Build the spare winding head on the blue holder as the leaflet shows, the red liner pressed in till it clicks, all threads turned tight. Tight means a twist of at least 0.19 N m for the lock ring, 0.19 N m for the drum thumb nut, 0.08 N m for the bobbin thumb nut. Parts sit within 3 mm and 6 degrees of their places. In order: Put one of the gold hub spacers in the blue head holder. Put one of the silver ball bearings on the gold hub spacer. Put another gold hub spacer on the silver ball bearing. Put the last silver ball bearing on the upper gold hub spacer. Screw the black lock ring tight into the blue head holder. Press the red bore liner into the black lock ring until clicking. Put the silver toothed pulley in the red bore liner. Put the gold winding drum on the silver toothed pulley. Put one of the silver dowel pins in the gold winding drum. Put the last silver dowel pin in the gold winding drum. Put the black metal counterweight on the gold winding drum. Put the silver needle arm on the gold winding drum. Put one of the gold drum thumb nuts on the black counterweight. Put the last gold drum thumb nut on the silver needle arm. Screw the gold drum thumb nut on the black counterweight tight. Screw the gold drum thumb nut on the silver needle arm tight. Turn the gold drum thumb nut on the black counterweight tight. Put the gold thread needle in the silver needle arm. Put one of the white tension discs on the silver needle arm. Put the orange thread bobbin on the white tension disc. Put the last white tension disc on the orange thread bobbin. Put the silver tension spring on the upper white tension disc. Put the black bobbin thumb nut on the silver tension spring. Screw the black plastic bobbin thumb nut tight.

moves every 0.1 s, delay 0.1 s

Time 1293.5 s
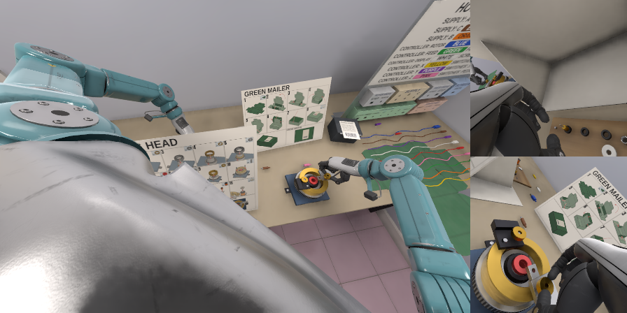C558 R592640313501600500450500586010t517529606i518564608m506545565e590587224 L451639352500600500426500567012t517472607i518434607m506456574e406545328 E539558

R500502498500554500500
R499502498501557500500
R499502499501552500500
R499501499501541500500e477511500
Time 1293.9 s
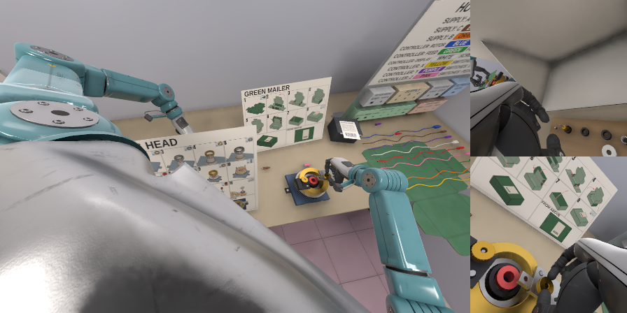C558 R592640312500600499524501597010t517529606i518564608m506544563e579597217 L451639352500600500426500567012t517472607i518434607m506456574e406545328 E539558

Rt501504499i501495498e500499499
R500501500500495500500t501500500i500499500
R500502500500472500500t500499500i500501500
R499502501500455500500t500498500i500502500
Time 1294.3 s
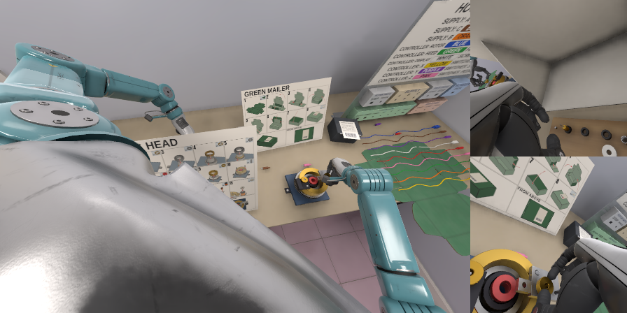C558 R592640312500600500524500597010t518529606i518564608m506544563e583595217 L451640352500600500426500567012t517472607i518434607m506456574e407545328 E539558

R500502501500446500500t499497501i500503500
R501500501500445500500t499496501i500503500
R502498501501450501500t500505500i500499499m500499511
R500497502501459501500i500499499
